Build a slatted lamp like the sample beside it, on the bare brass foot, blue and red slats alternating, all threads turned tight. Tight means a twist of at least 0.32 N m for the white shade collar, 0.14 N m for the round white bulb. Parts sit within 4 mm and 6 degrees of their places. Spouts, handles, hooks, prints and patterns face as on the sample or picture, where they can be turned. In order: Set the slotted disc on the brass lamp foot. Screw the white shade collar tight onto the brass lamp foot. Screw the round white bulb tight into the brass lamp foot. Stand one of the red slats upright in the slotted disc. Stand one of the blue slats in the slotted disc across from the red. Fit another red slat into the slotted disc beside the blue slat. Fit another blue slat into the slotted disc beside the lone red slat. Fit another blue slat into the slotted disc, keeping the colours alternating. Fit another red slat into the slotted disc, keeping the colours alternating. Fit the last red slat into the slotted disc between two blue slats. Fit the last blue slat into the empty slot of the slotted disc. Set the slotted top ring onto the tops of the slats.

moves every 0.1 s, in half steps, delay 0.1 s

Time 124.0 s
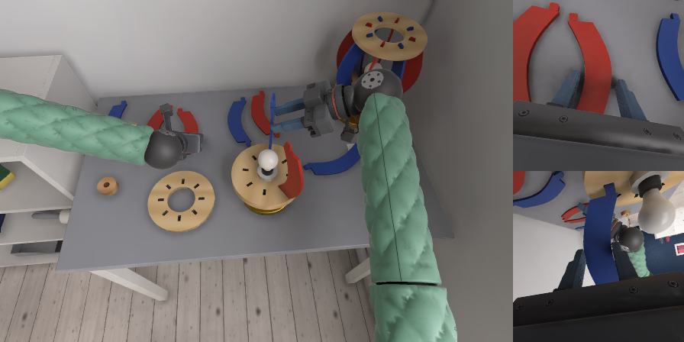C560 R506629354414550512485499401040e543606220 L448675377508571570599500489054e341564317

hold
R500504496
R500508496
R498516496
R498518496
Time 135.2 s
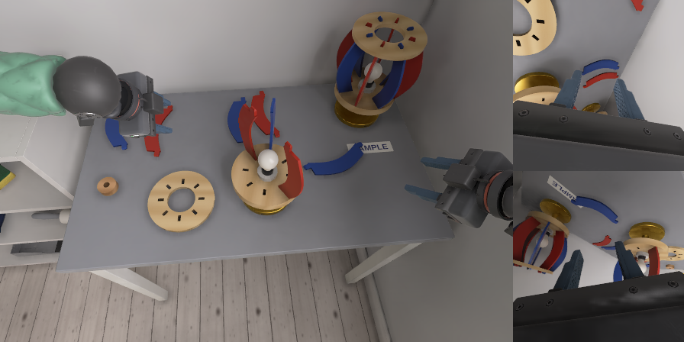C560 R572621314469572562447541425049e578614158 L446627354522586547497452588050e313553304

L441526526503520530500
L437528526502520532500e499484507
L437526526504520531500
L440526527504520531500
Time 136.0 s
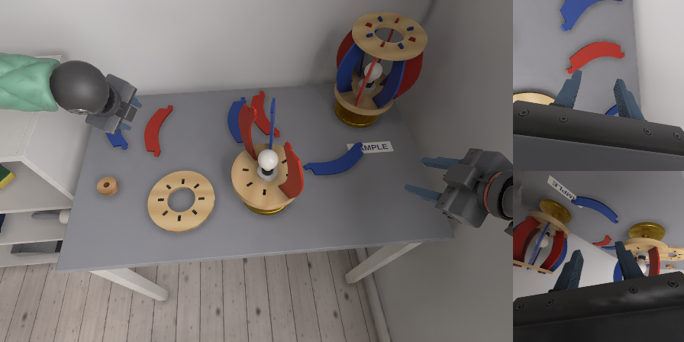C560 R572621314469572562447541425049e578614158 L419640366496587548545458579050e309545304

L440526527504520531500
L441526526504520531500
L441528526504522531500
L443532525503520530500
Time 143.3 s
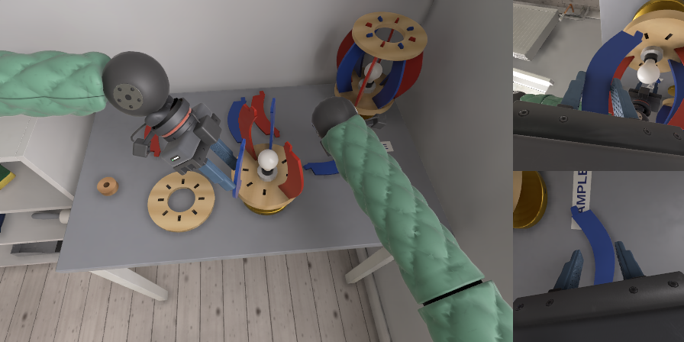C560 R556663352540589522538506408049e566594217 L490618310561574473518520596039e329565310

R499522498495492489500 L551516509493492490500
R500512496 L527508505
hold
L498496496500500500500
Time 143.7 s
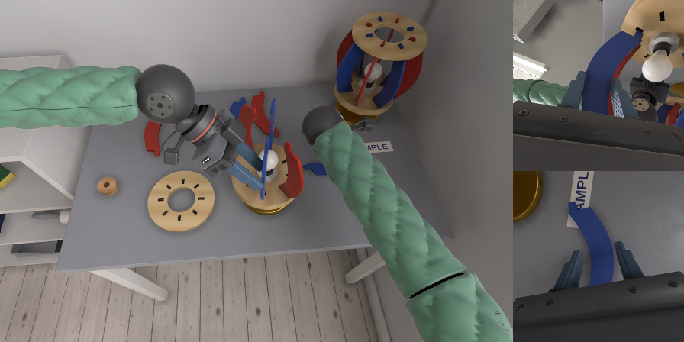C560 R556668353545587521542500409049e563594220 L499621312567569473514524596039e337574309

L498498496
hold
hold
hold
R504502498502500499505 L503498496
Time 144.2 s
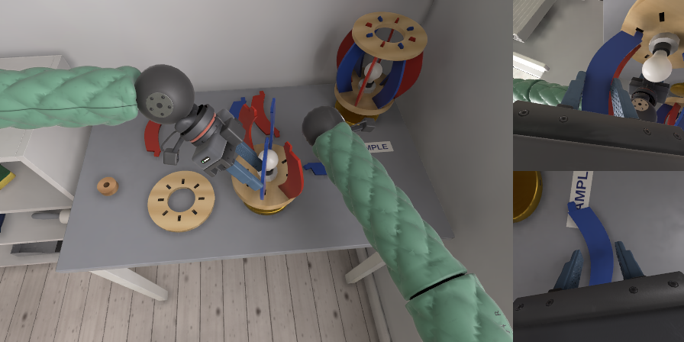C560 R556667352545587521542500409049e563594220 L499621312567569473514524596039e337574309

R504510498 L502500495
R505518497499500498500 L502502495
R504522500 L500502496
R503520501 L501504497
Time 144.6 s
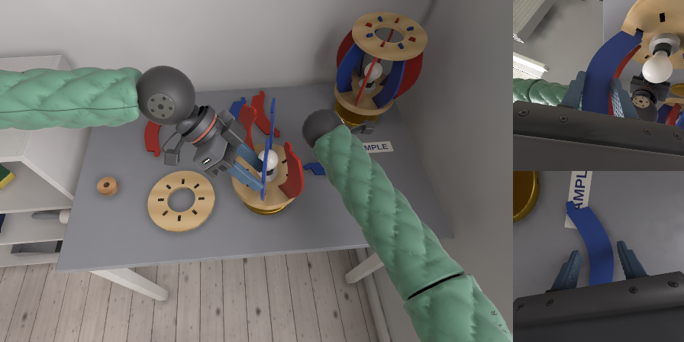C560 R556670353545586521542500409054e562594220 L499621312567569473514524596039e337574309

R501516497 L501506497
R501508497 L501506497
R501504497 L500504496
hold
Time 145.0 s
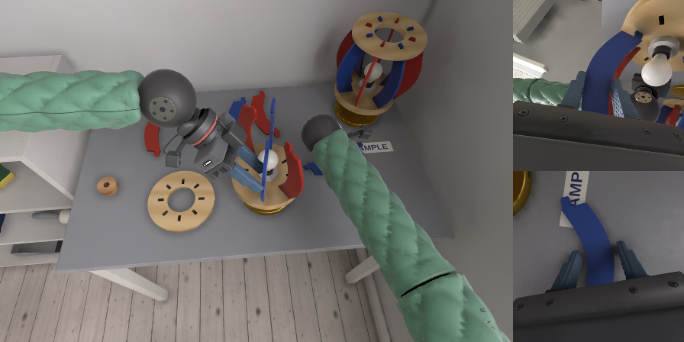C560 R557674353546586521542500409054e560595221 L499623312567569472514525596039e338575309

hold
hold
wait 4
L501502497
L501508497
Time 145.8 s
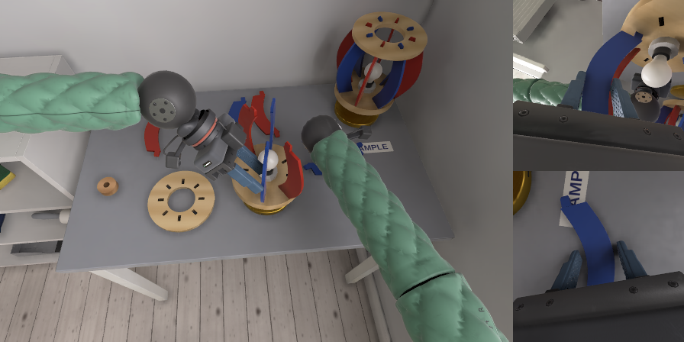C560 R557675353546586521542500409054e560595221 L499623312567569472514524596039e337575309

L501516497
L501520497
L501518497
L501514497
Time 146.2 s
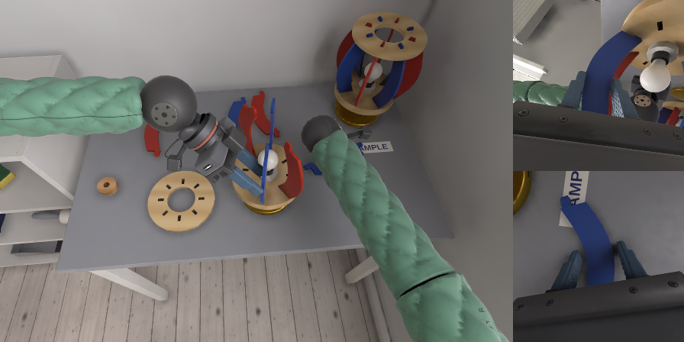C560 R557675353546586521542500409054e559595221 L499626312567569472514524596039e338576308

hold
hold
R502496499500500500493 L501512497502500504511
R502496499
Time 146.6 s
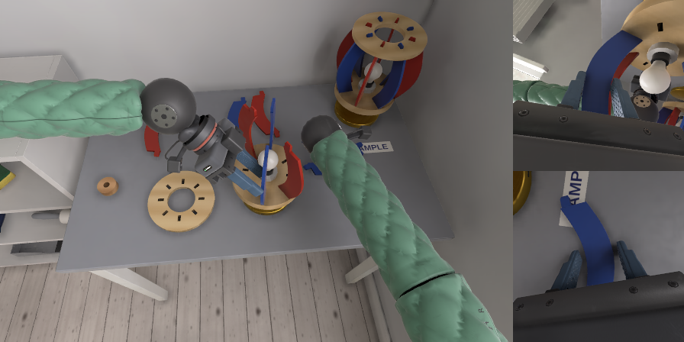C560 R557675353546586521542500409054e559595221 L499626312568568472515524596039e338576308

hold
R498496496500500500493
R500494496
R500494496500500500493
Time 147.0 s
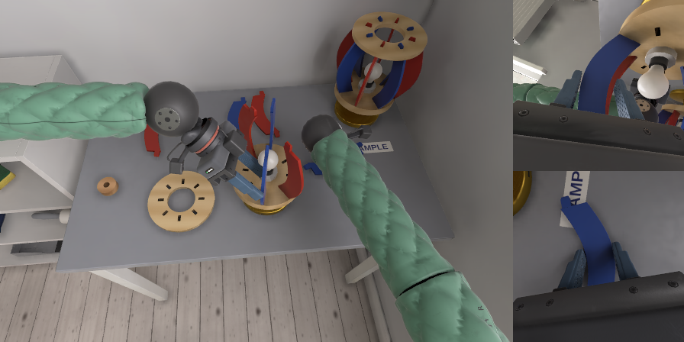C560 R557675353546586521542500409041e559595221 L499629312567569472514524596050e338577308

hold
R499496498500500500493
R499498498500500500504
hold
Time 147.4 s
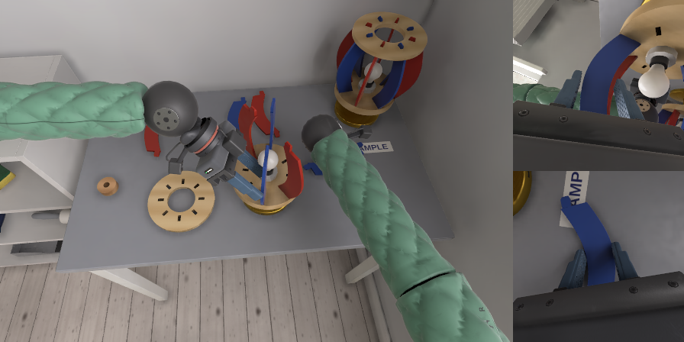C560 R557675353546586521542499409040e559595221 L499628312567569473514524596050e338577308

L501498497
hold
hold
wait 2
R499486480504504503500 L491488500
